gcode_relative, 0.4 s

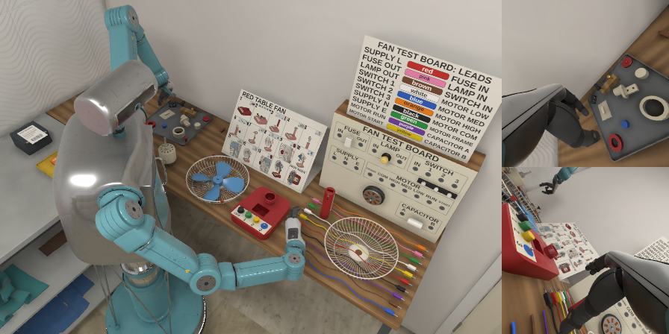R 594 -95 92, 40 59 -70, 1 76 65, 96, tips 15 -12 123, 21 106 124, 4 106 125. L 140 625 168, -34 10 -93, -47 -88 8, 21, tips 15 -21 125, 15 -72 125, 6 -44 74. Base. Camera 265 -932 1281, 13 69 -71, 99 -16 2

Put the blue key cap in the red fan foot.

T2 G91 G1 X-12.6 Y10.0 Z-83.3 A-4.4 B-14.6 C-4.3 S21.4
